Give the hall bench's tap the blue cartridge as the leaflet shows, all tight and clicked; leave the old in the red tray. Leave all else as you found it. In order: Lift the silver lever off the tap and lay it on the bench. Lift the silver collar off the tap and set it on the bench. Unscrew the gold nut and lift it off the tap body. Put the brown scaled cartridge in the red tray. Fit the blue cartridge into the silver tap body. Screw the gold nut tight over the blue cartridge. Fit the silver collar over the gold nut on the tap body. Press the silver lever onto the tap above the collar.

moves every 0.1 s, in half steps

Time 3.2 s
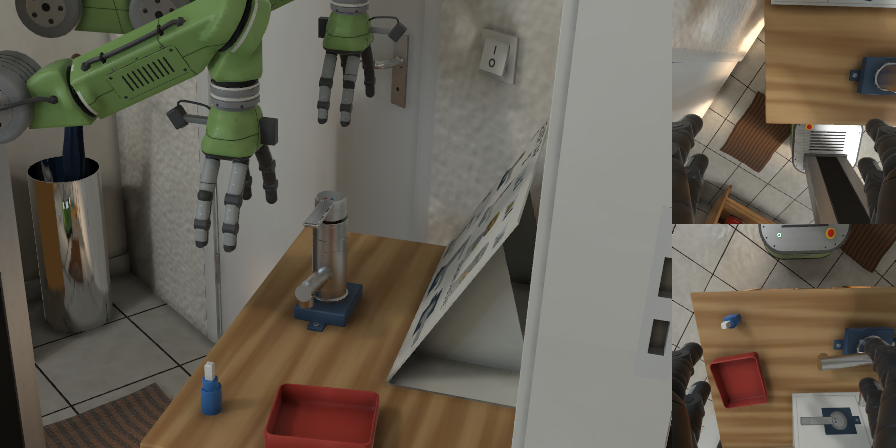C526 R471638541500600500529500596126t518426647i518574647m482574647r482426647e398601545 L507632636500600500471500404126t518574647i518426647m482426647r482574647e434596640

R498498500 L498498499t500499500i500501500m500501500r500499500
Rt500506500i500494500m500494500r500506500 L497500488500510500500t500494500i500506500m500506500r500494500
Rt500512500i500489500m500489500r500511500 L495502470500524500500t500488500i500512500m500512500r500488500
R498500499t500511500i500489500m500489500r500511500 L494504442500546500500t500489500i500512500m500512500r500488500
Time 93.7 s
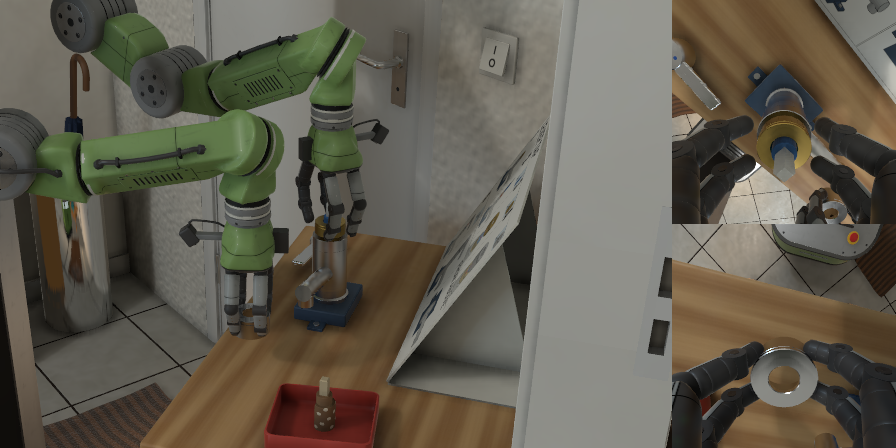C526 R474679545500600500503500600030t518477646i518523646m482525646r482476646e397620546 L501657580500600500546500411048t518532647i518468647m482468646r482531646e439619620

Ri503458477m503459479r503541478 L498434500t500499500m500501500
Ri503458477m503459479r503541478 L497428503500492500500
Ri503458477m503459479r503541478 L496442517500458500500
Ri503458477m503459479r503541478 L496462534500424502500
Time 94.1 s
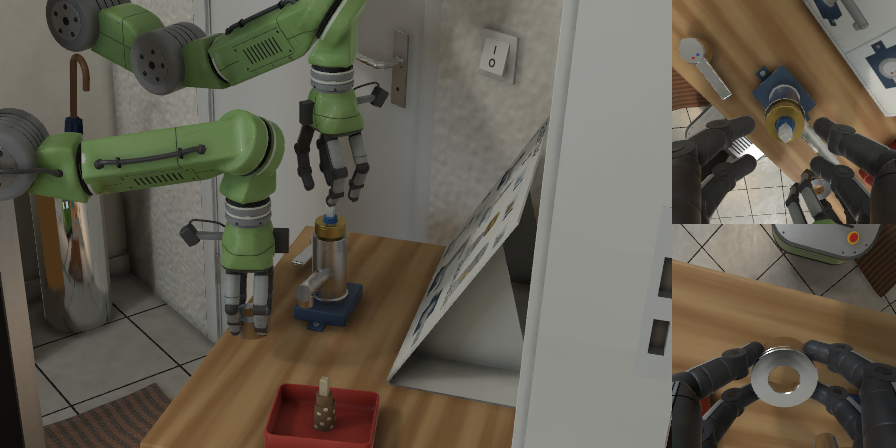C526 R474679545500600501503499600030t518477646i518523646m482525646r482476646e397620546 L501644582501600500557500418046t518531647i518469647m482469646r482531647e439609620

Ri503458477m503459479r503541478 L494494543500400502500
Ri503458477m503459479r503541478 L496518549500388500500
Ri503458477m503459479r503541478 L496532549500384500500
Ri503458477m503459479r503541478 L496530549500386500500
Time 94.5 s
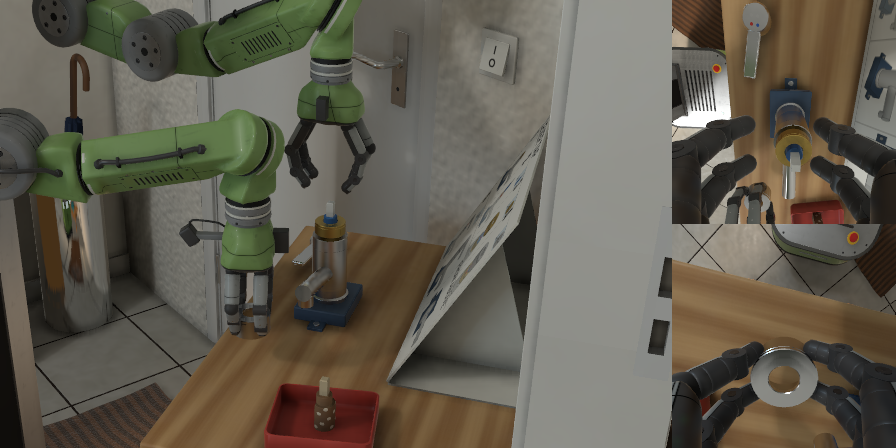C526 R474679545500600500503500600030t518477646i518523646m482525646r482476646e397620546 L500646591500600500598500482046t518531647i518469647m482469646r482531647e435607626

Ri503458477m503459479r503541478 L494532549502386501500
R498494500i503458477m503459479r503541478 L493532547500384502500
R498476500i503458477m503459479r503541478 L493532547500384500500
R501452504i503458477m503459479r503541478 L494532549502384500500e480512519
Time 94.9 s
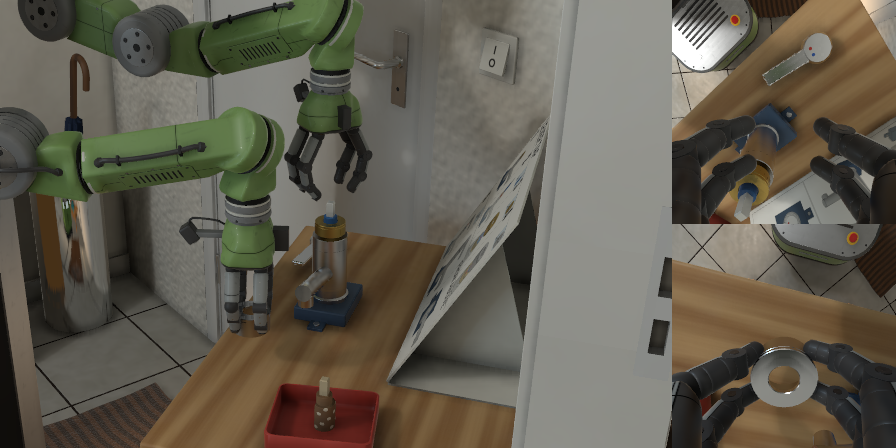C526 R474677545500600501503499600030t518477646i518523646m482525646r482476646e397620546 L500653601499600499579501561046t518531647i518469647m482469646r482531647e430606631

R510422516498504500500i503458477m503459479r503541478e506484500 L494532549502384500500e484516517
R520402530498506500500i503458477m503459479r503541478e517488504 L496532549500386500500e484514517
R535400549500510502500i503458477m503459479r503541478 L496530549500386500500e484510517
R548410566500514502500i503458477m503459479r503541478 L496530549500384500500e485516514
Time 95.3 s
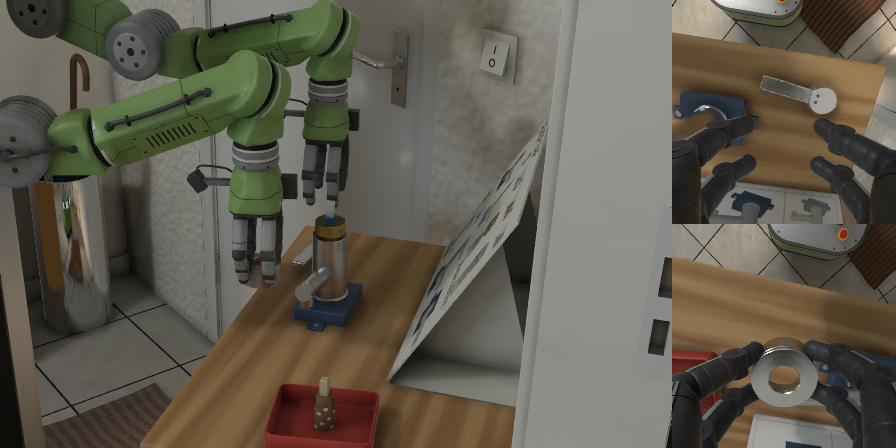C526 R477661549501600500506500600030t518477646i518523646m482525646r482476646e403615547 L499659610500600499517501599046t518531647i518469647m482469646r482531647e426609635

R557424578500518502500i503458477m503459479r503541478e543470514 L496532549502384500500e485512514
R561440586500518500500i503458477m503459479r503541478 L493538547502384500500e485508512
R564444589500518502500i503458477m503459479r503541478 L495546545500390500500
R561450588500518500500i503458477m503459479r503541478 L494560541500402500500
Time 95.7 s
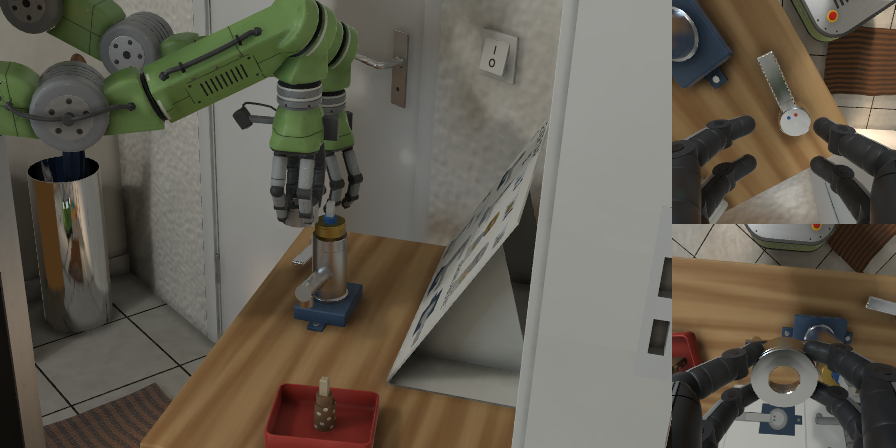C526 R491645568499600499520501598030t518477646i518523646m482525646r482476646e419605555 L499668621500600500430500571046t518531647i518469647m482469646r482531647e423611637

R552488576502516500500i503458477m503459479r503541478e558472535 L494562526500436500500
R539526558501512498500i503458477m503459479r503541478e538494528 L497552511501472498500e497512503
R520548530i503458477m503459479r503541478e514506513 L496530501501492498500e498514500
R504546509i503458477m503459479r503541478
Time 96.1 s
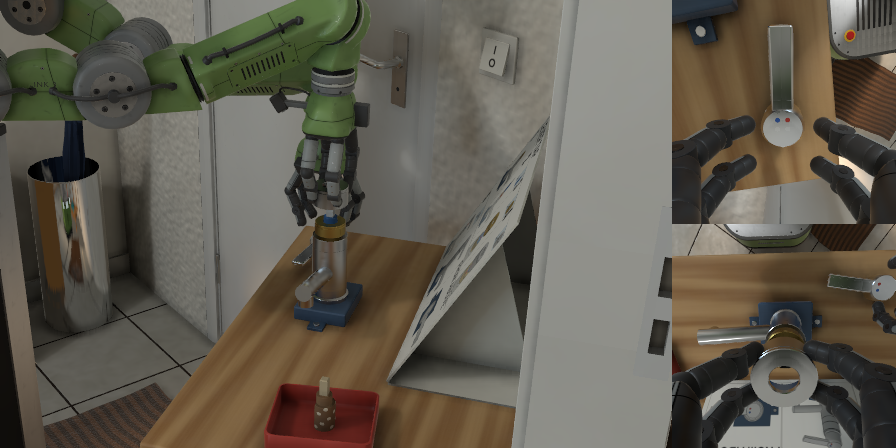C526 R501648581499600499529501596030t518477646i518523646m482525646r482476646e428602561 L498680625500600500412500547046t518531647i518469647m482469646r482531647e422614638

R498530499i503458477m503459479r503541478 L497496497
Ri503458477m503459479r503541478
R497502497i503458477m503459479r503541478
Ri503458477m503459479r503541478
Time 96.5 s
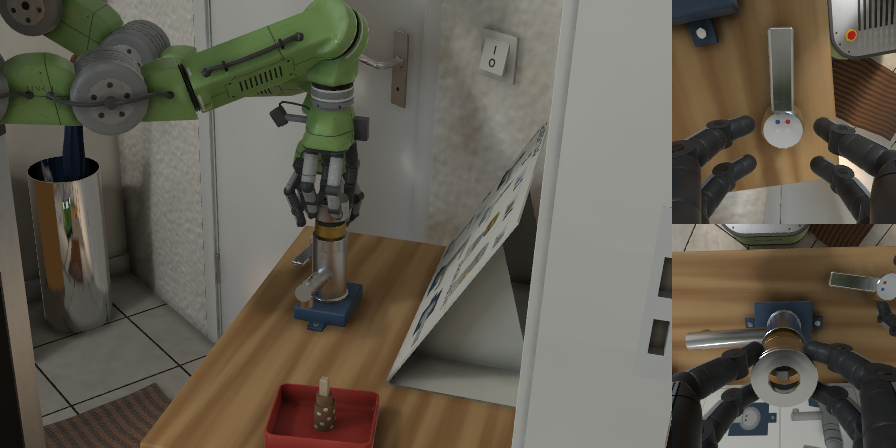C526 R501652581500600500529500596030t518477646i518523646m482525646r482476646e428604561 L498679625500600500412500547046t518531647i518469647m482469646r482531647e422615638

Ri503458477m503459479r503541478 L500504500
R498502499i503458477m503459479r503541478 L500522498500494500500
R497504497i503458477m503459479r503541478 L500540498500490500500
R497506497i503458477m503459479r503541478 L498548499
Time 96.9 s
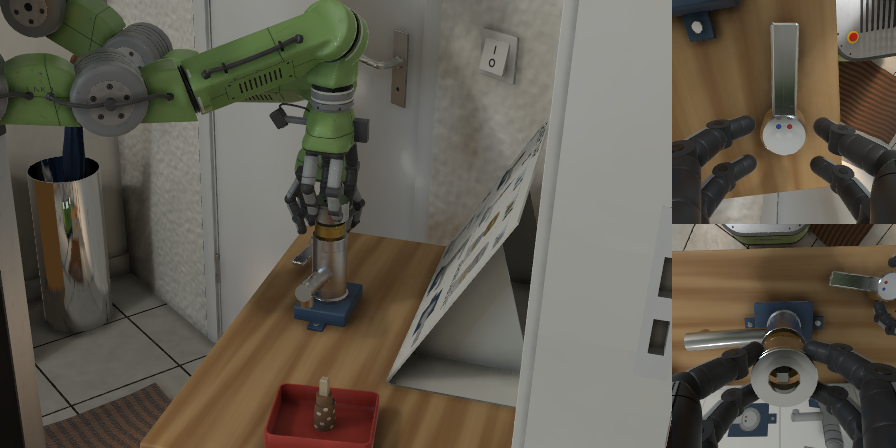C526 R501652581500600500529500596030t518477646i518523646m482525646r482476646e427604560 L498683625500600500411500545046t518531647i518469647m482469646r482531647e422616638

R498508499i503458477m503459479r503541478 L498546499
R496510499i503458477m503459479r503541478 L496530499
R496508499i503458477m503459479r503541478
R496506499t499529487i503458477m503459479r503541478
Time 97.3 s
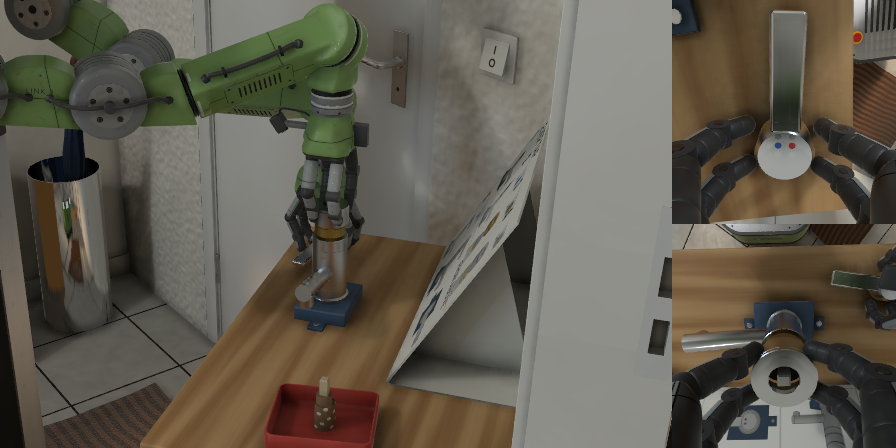C526 R501654580500600500529500596030t518477646i518523646m482525646r482476646e427605560 L498691625500600500410500543046t518531647i518469647m482469646r482531647e423618638

Ri503458477m503459479r503541478
Ri503458477m503459479r503542478
Ri503458477m503459479r503541478
Rt499528487i503459477m503459479r503541478
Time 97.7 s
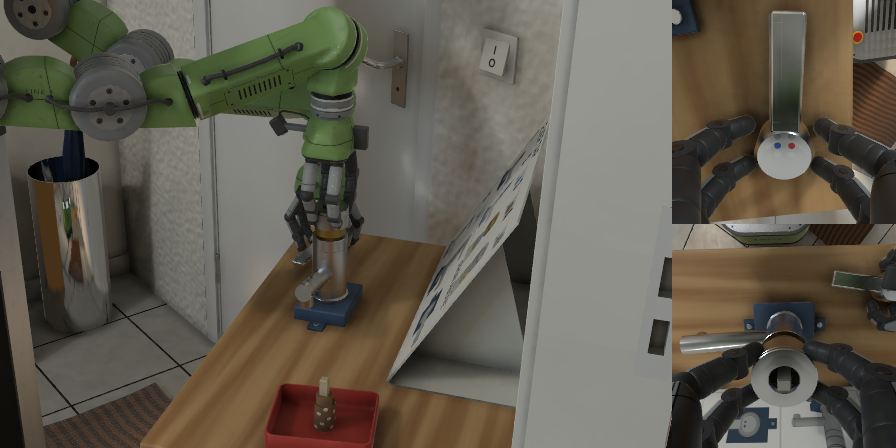C526 R501655580500600500529500596030t518477646i518523646m482525646r482476646e427606560 L498691625500600500410500543046t518531647i518469647m482469646r482531647e423618638

Ri503459477m503459479r503541478
Ri503459477m503459479r503541478
Ri503459477m503459479r503541478 L498498499
R497498497i503458477m503459479r503541478
Ri503458477m503459479r503541478
R498498499i503458477m503459479r503541478 L498498499
Ri503458477m503459479r503541478
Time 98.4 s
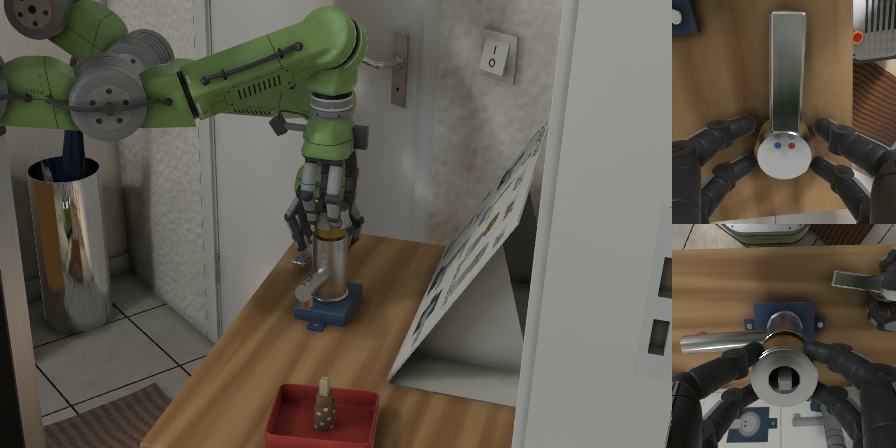C526 R501655580500600500529500596030t518477646i518523646m482525646r482476646e427606560 L498691625500600500410500543046t518531647i518469647m482469646r482531647e423618638

R496504499t499526488i503461479m503462481r503539480 Lt500494500i500506500m500505500r500495500
R496514499t499525489i503463481m503464483r503536482 Lt500488500i500511500m500511500r500489500
R498522499t499523490i503465483m503465485r503535484 L498498499i500512500m500512500r500488500
R498526499t499523491i503466484m503467486r503534485 Lt500496499i500506499m500506499r500494499
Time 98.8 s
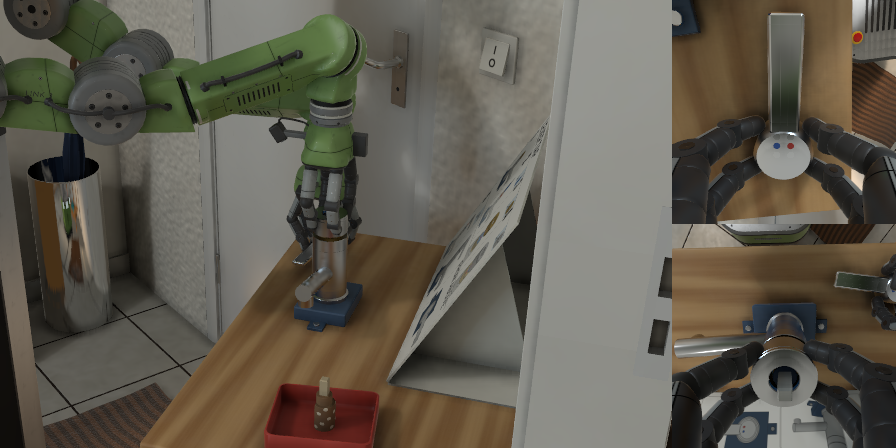C526 R500658580500600500529500596031t518477646i518523646m482525646r482476646e427607560 L498690625500600500410500543029t518522647i518477647m482477647r482522647e422618638

R498526499t499522491i503467484m503467486r503533485 Lt500491496i500514495m500513495r500487495
R498526499i503467485m503468486r503532486 Lt500483493i500524490m500523491r500478491
R495530497t499521492i503468486m503469487r503532487 L500498498t500480492i500527488m500526489r500474489
Rt500522492i500469487e502522500 Li500527488r500474489
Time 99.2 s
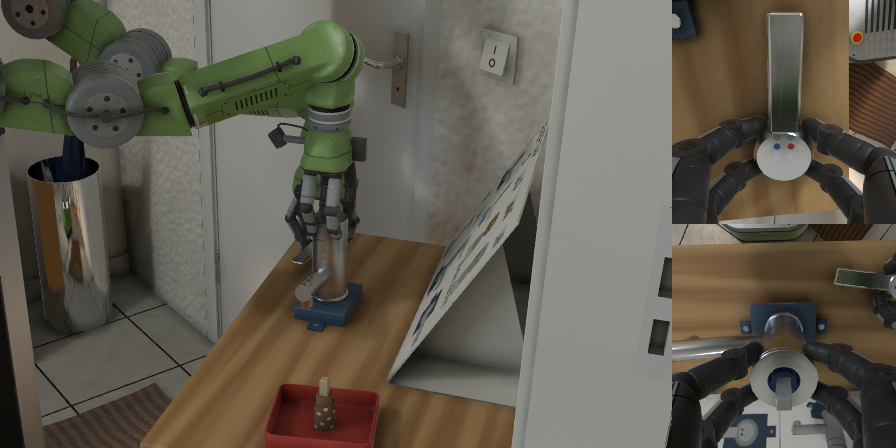C526 R500659581501600500529500596031t518477646i518523645m482525646r482475646e427608560 L498690625500600500410500543025t519520646i518479646m482479646r482521646e423618638

R497518497t500521492m500469487 L504488499m500526489
R497502497r500531487 L502466500t500481492i500528488r500473489
R495494497 L502450500i500528487m500527488r500473488
R495494497 L500444498t500480491i500530486m500528487r500471487
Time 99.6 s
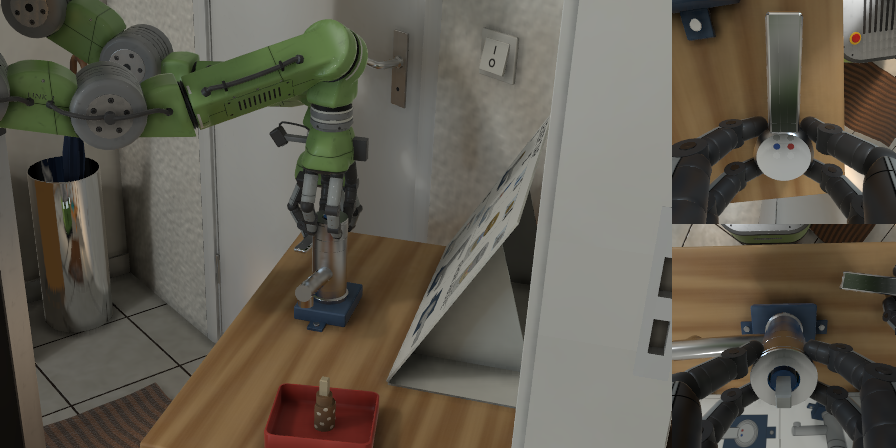C526 R501659581500600500528500596031t519477646i518524646m482524646r482475646e427609560 L499683625500600500410500543025t519520646i518479646m482479646r482521646e422616638

L496456499
L495476497t499480491
R495494497500502500500 L496492499
hold
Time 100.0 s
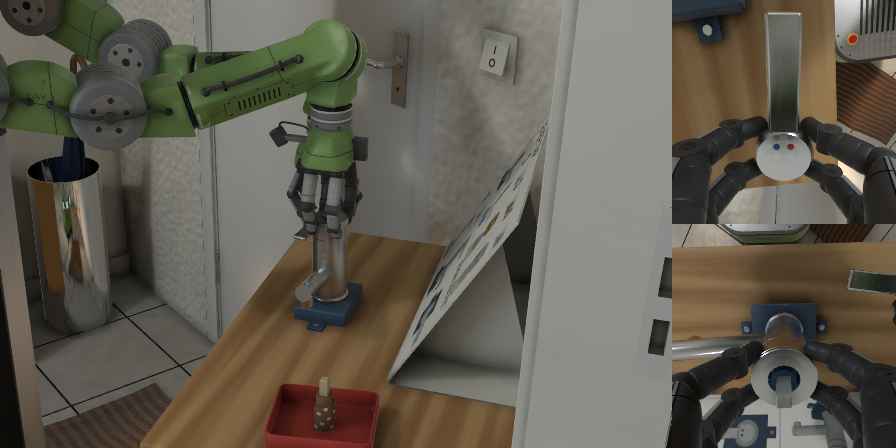C526 R501659580500600500529500596031t519477646i518524646m482525646r482475646e427609560 L498679625500600500410500543025t519520646i518479646m482479645r482521645e422614638

hold
Rt500511497i500483495m500484495r500517495
R497496497t499500500i500499500m500499500r500501500
Rt500499500i500501500m500501500r500499500
Rt500499500i500501500m500501500r500499500
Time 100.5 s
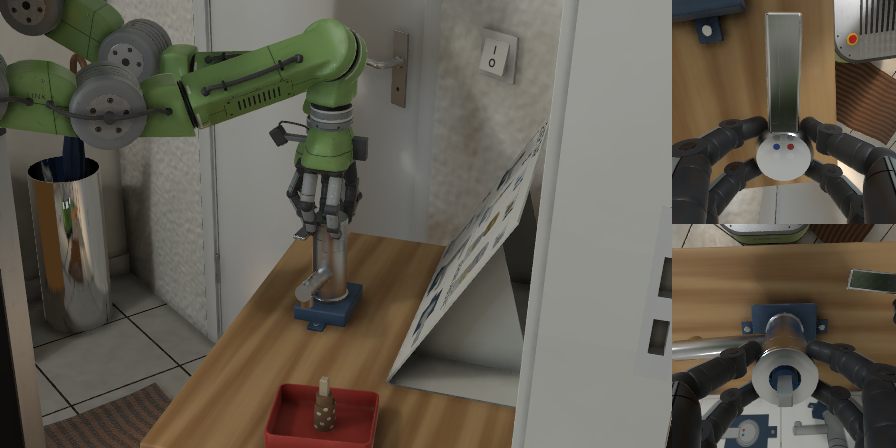C526 R500659580500600500529500596035t519475646i518526646m482528647r482474647e427609560 L498679625500600500410500543025t519520646i518479646m482479645r482521645e422614638

R498498499t500498500i500501500m500501500r500498500
Rt500497500i500501500m500501500r500498500
Rt500492500i500507500m500506500r500492500
R496496499i500508500m500507500r500493500
R496480499t499495500r500495500
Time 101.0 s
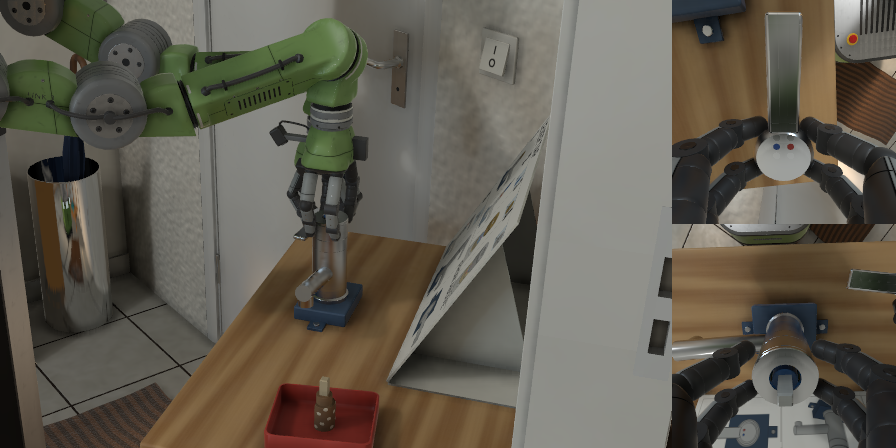C526 R500659580500600500529500596044t519470646i518530647m482531647r482469647e427608560 L498679625500600500410500543025t519520646i518479646m482479645r482521645e422614638

R498460499i500503500m500502500 L498494499
R498442499t499499500 L498478499
R495434495i500499500 L498454499
R483432475 L498424490500498500500e506482499
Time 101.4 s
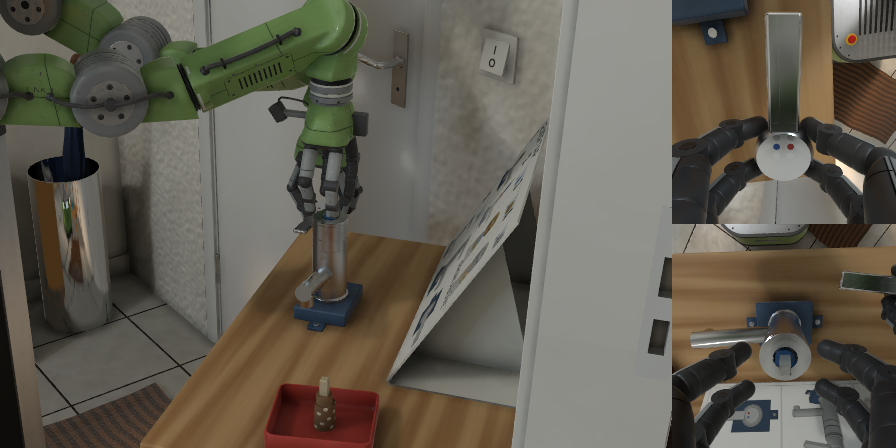C526 R500648580500600500529500596052t518467646i518534647m482534647r482466647e427603560 L498675625500600500410500543025t519520646i518479646m482479645r482521645e422613638

R469440450e493480489 L499402480e513482495
R454462425e492500485 L500398459500496500500e524482488
R444490409 L500408436500494502500e532482482
R438502400e466512473 L506422416500494502500e538476472
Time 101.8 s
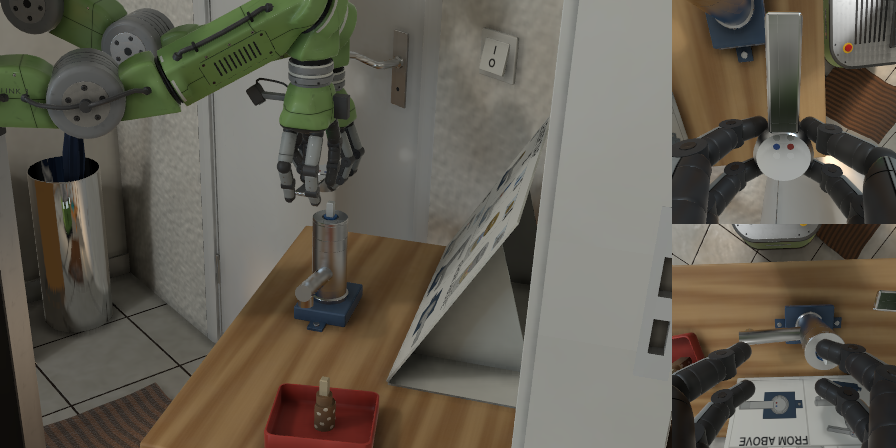C526 R492640567501600500529500596051t518467646i518534647m482534647r482466647e420604554 L499655617500600500409501541025t519520646i518479646m482479645r482521645e425609636

R437504398 L506438402500492500500
R440504400 L506452393500492500500
R438504400 L506458391498492500500
R441504404 L504464394498492500500e541476450
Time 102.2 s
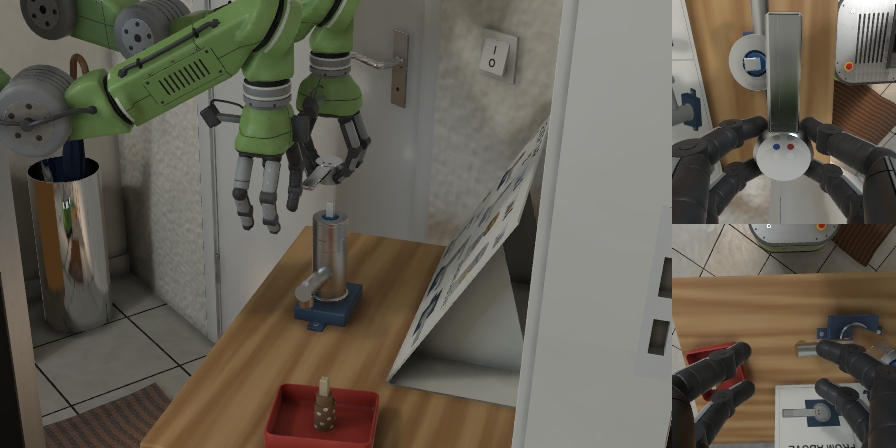C526 R479640546501600501529499596051t518467646i518534647m482534647r482466647e407606546 L500644595500600500406500535025t519520646i518479646m482479645r482521645e433601628

R444504409 L504472400498492500500
R455502429 L502498434498494500500
R467502453 L500522469
R482502478 L499522494
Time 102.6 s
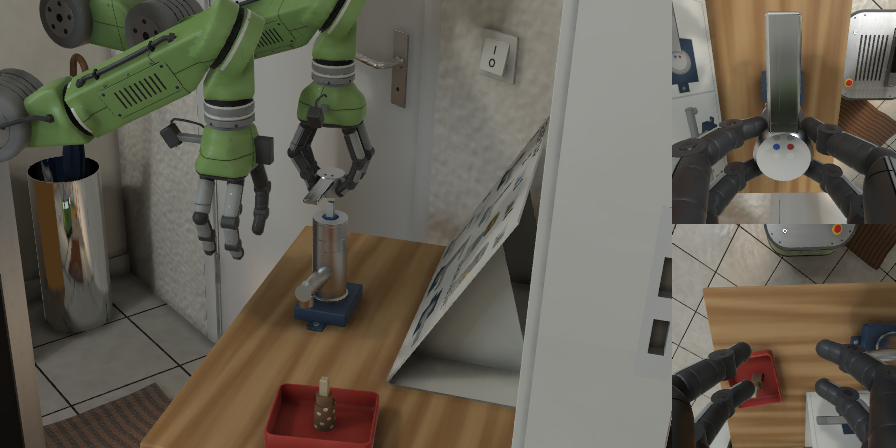C526 R470641531501600501529499596051t518467646i518534647m482534647r482466647e399606543 L501644580499600500405499531025t519520646i518479646m482479645r482521645e438600620

R492500494
L499500502500500498500
hold
hold
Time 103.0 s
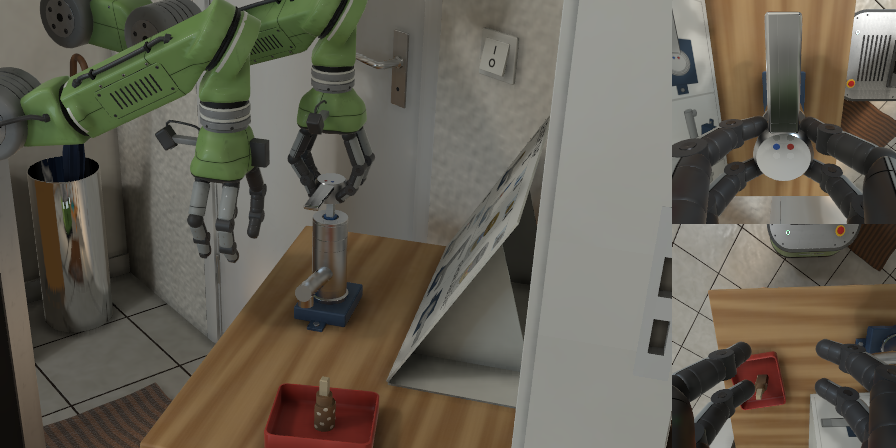C526 R469641530500600500529500596051t518467646i518534647m482534647r482466647e398606543 L501645580500600500405500531025t519520646i518479646m482479645r482521645e438601620

hold
hold
R499500502 L497498503
L497498505
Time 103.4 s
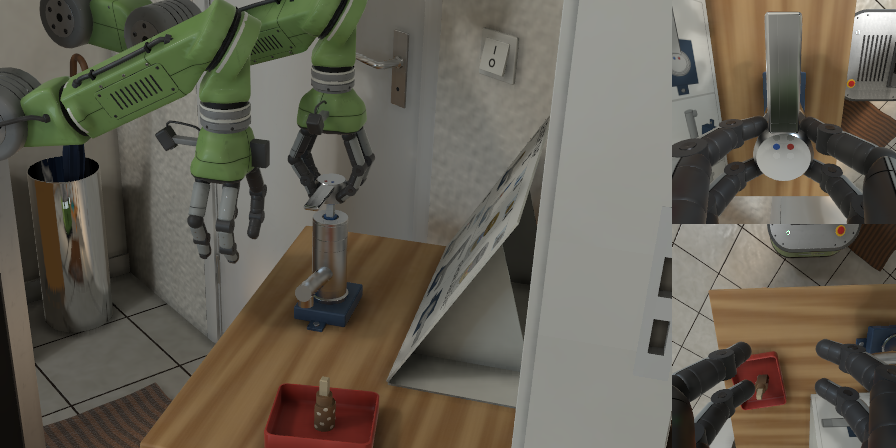C526 R469641530500600500529500596051t518467646i518534647m482534647r482466647e398606543 L501645580500600500405500531025t519520646i518479646m482479645r482521645e438601621

hold
hold
hold
L500500500t499481492i501530486m501528487r501472487
L500502500i501530486m501528487r501472487
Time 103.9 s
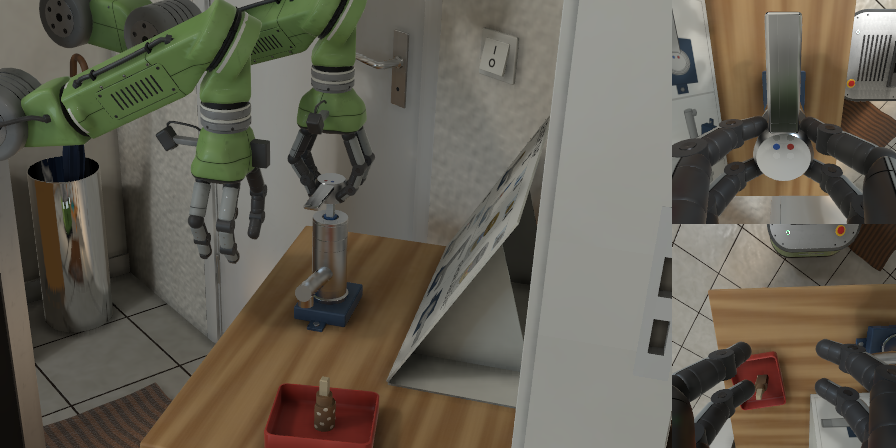C526 R469641530500600500529500596051t518467646i518534647m482534647r482466647e398606543 L501645580500600500405500531025t519520646i518479646m482479645r482521645e438601621

L498504500i501530486m501528487r501472487
L498506500i501530486m501528487r501472487
L498508500i501530486m501528487r501472487
L499508502i501530486m501528487r501472487
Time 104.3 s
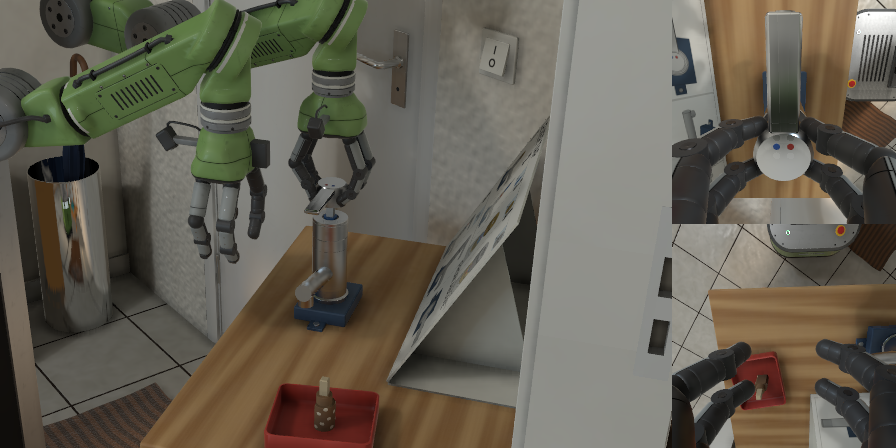C526 R469641530500600500529500596051t518467646i518534647m482534647r482466647e398606543 L501647580500600500405500531025t519520646i518479646m482479645r482521645e438602621

L497506503i501530486m501528487r501472487
Li501530486m501528487r501472487
Li501530486m501528487r501472487
Li501530486m501528487r501472487
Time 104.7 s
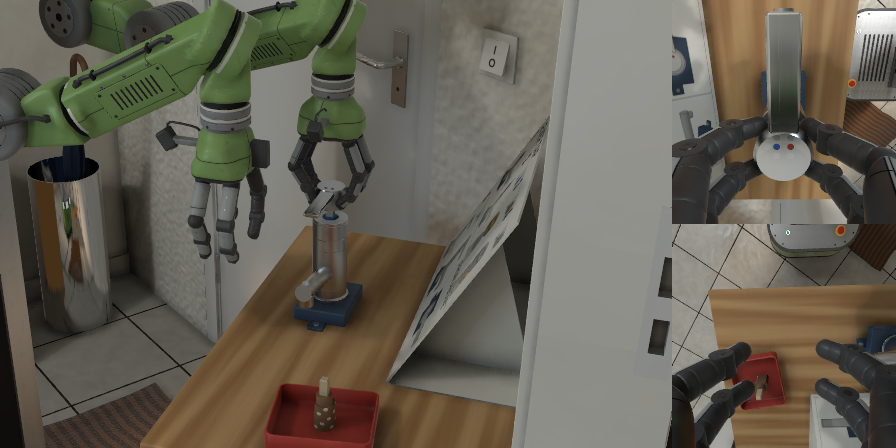C526 R469641530500600500529500596051t518467646i518534647m482534647r482466647e398606543 L501648580500600500405500531025t519520646i518479646m482479645r482521645e437603621

L498498500i501530486m501528487r501472487
L498508500i501530486m501528487r501472487
L498518500i501530486m501528487r501472487
L498524500i501530486m501528487r501472487
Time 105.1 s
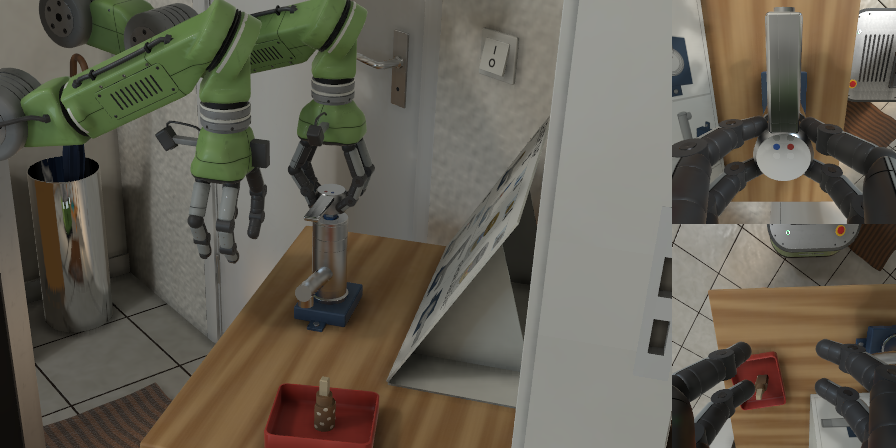C526 R469641530500600500529500596051t518467646i518534647m482534647r482466647e398606543 L501649580500600500405500531025t519520646i518479646m482479645r482521645e437604621

L498526500i501530486m501528487r501472487
L498524500i501530486m501528487r501472487
L498528500i501529487m502527488r502471487
L498530500
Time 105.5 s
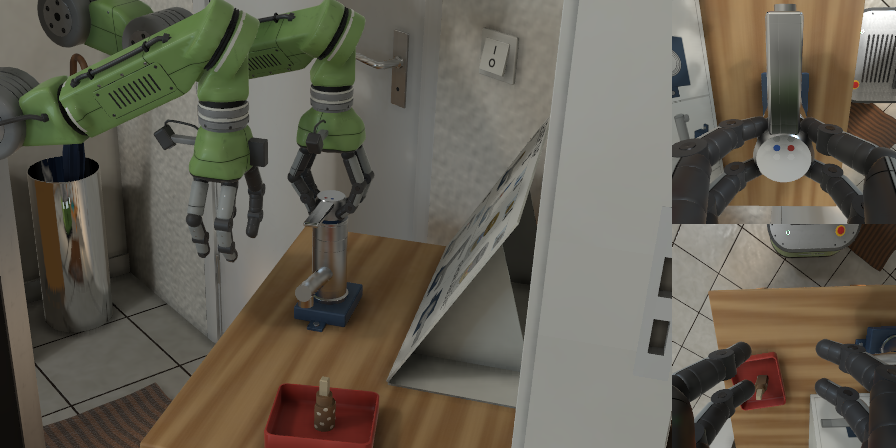C526 R469641530500600500529500596051t518467646i518534647m482534647r482466647e398606543 L501652580501600499405501531024t519520645i518480645m482480645r482521645e437605621

L498526500
Re498492500 L500510500e496512501
L498496500
L498494500
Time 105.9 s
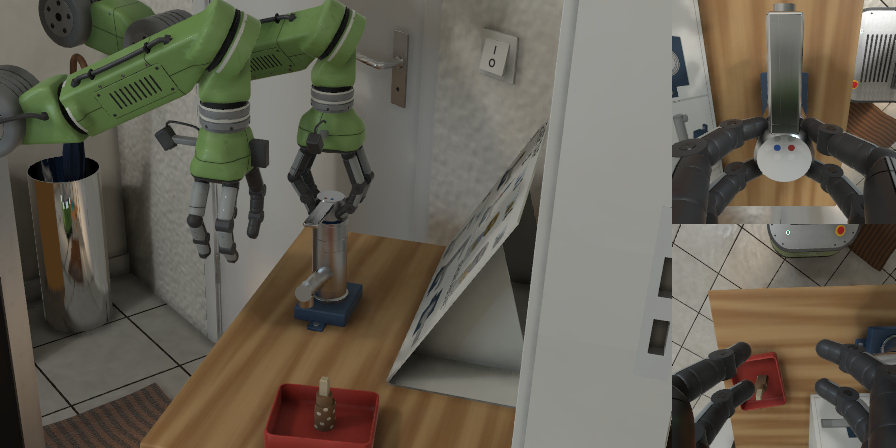C526 R469641530500600500529500596051t518467646i518534647m482534647r482466647e398605543 L501652580500600500405500531025t519520645i518480645m482480645r482521645e437606621

L498494500
Lt500479491m500528488
hold
Lt500484494i500522491m500522491r500477491
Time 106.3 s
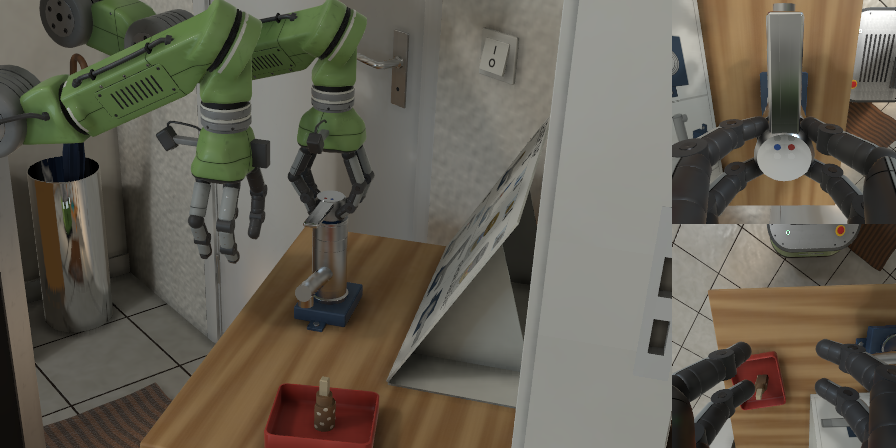C526 R469641530500600500529500596051t518467646i518534647m482534647r482466647e398605543 L501652580500600500405500531025t519520646i518480646m482480645r482521646e437606621

L498496500t499495499i500508498m500508498r500492498
Lt499501500i500499500m500499500r500501500
L498498500t499501500i500499500m500499500r500501500
Lt500501500i500499500m500498500r500501500
Lt500502500i500498500m500498500r500501500
L498496500t500505500i500494500m500494500r500505500
L498480500t500508500i500492500m500493500r500508500
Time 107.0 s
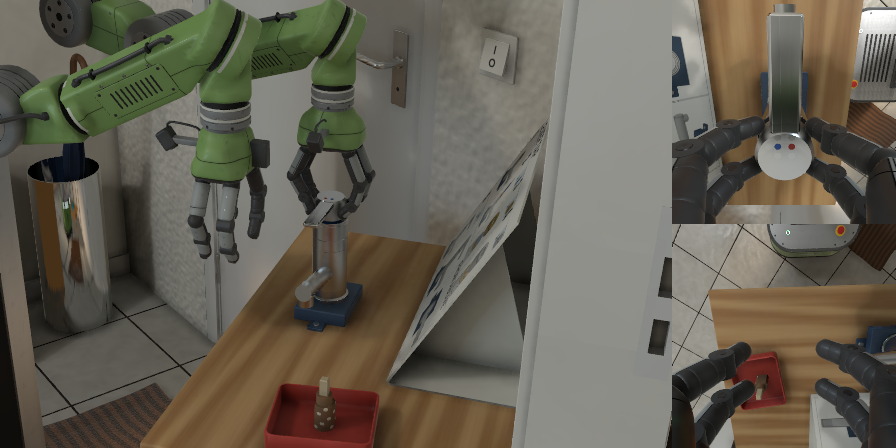C526 R469641530500600500529500596051t518467646i518534647m482534647r482466647e398605543 L501651580500600500405500531033t519525646i518476646m482476646r482525646e437605621

L499462502t500506500r500506500
L495444514
L489438530
L480458561
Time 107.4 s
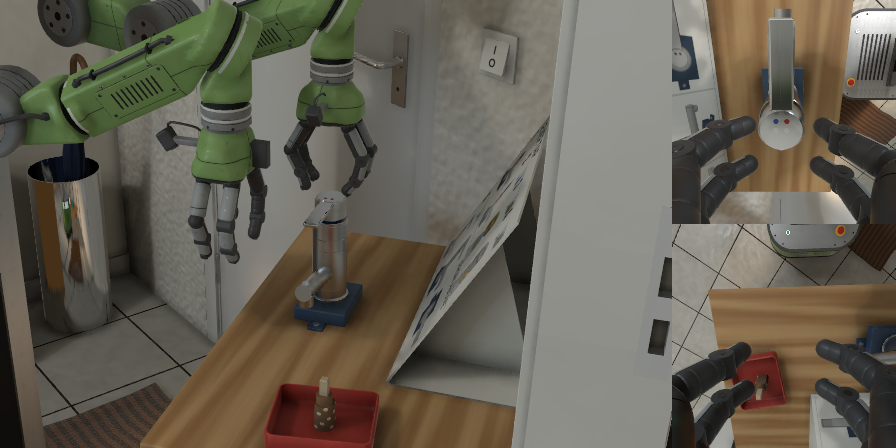C526 R469641530500600500529500596051t518467646i518534647m482534647r482466647e398605543 L500641583500600500405501531045t519531646i518469646m482470646r482531646e436600622

R499498502 L471486590e465512542
Re504500499 L468502601e460532545
L471504598
L478502578
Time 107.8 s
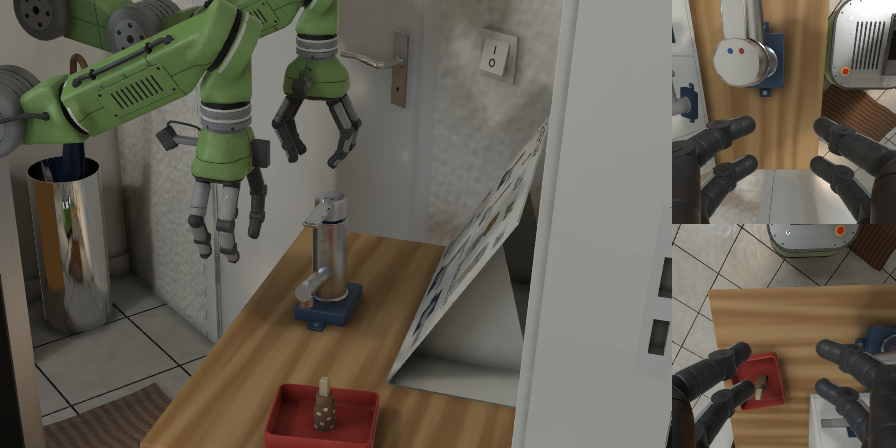C526 R469641530500600500529500596051t518467646i518534647m482534647r482466647e398605543 L495640602501600499405501531046t519531646i518469646m482470646r482531646e428603631

L483504554
L490504527
hold
L498498500
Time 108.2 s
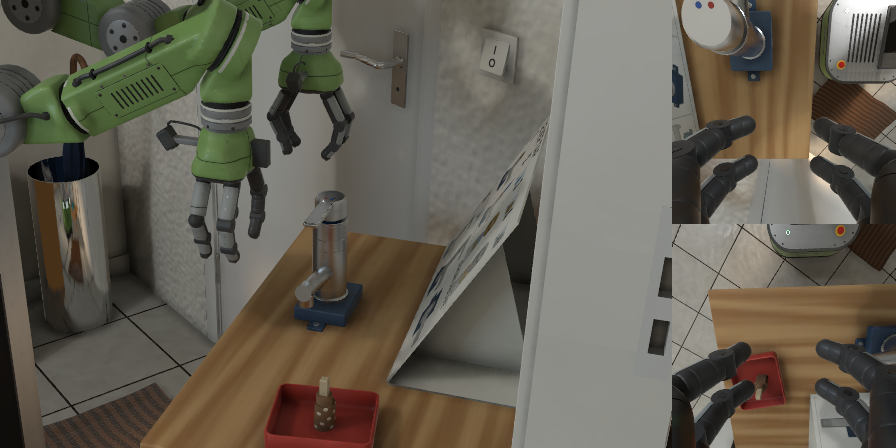C526 R469641530500600500529500596051t518467646i518534647m482534647r482466647e398605543 L493640609500600500405500531046t519531646i518469646m482470646r482531646e425604634

hold
hold
hold
hold
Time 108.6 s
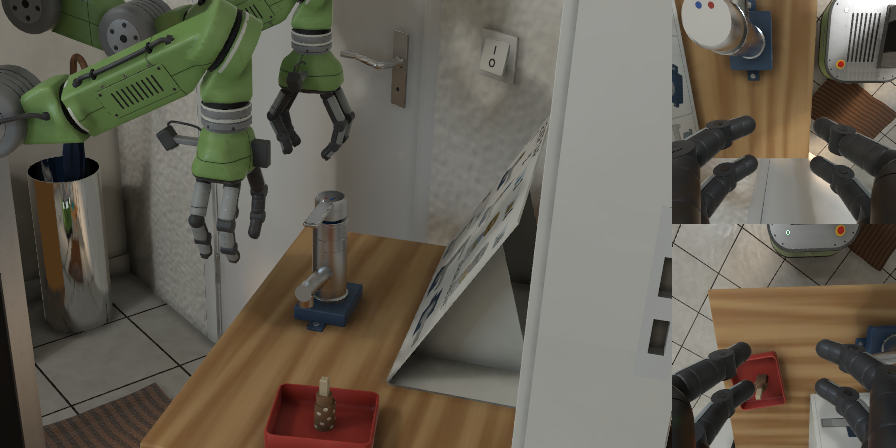C526 R469641530500600500529500596051t518467646i518534647m482534647r482466647e398605543 L493640609500600500405500531046t519531646i518469646m482470646r482531646e425604634

hold
hold
hold
hold
